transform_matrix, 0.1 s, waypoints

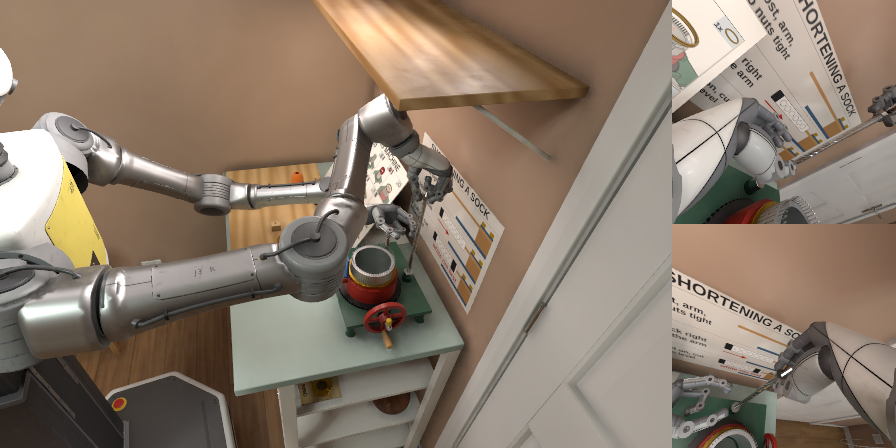R 828 -53 351, 6 -2 -100, 91 -42 7, 12, tips 16 35 134, 25 63 135, 7 63 135, -11 44 63. L 825 1 190, 7 -100 0, -100 -6 5, 30, tips 15 -28 134, 26 -74 136, 7 -74 135, -11 -43 71. Base. Camera 345 -651 898, 30 69 -66, 93 -37 4
right matrix: 0.421 0.905 0.062 0.828 0.907 -0.420 -0.020 -0.053 0.008 0.065 -0.998 0.351; gripper: 0.012; thumb: 0.016 0.035 0.134; index: 0.025 0.063 0.135; middle: 0.007 0.063 0.135; ring: -0.011 0.044 0.063
left matrix: 0.052 -0.997 0.065 0.825 0.006 -0.065 -0.998 0.001 0.999 0.052 0.002 0.190; gripper: 0.030; thumb: 0.015 -0.028 0.134; index: 0.026 -0.074 0.136; middle: 0.007 -0.074 0.135; ring: -0.011 -0.043 0.071
base: 0.000 0.000 0.000

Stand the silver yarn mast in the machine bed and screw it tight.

right matrix: 0.730 0.682 0.046 0.828 0.684 -0.728 -0.055 -0.051 -0.004 0.071 -0.997 0.350; gripper: 0.000; thumb: 0.016 0.047 0.131; index: 0.024 0.060 0.134; middle: 0.007 0.060 0.134; ring: -0.011 0.045 0.061
left matrix: 0.050 -0.996 0.067 0.825 0.005 -0.067 -0.998 0.002 0.999 0.050 0.002 0.188; middle: 0.007 -0.074 0.136; ring: -0.011 -0.044 0.071
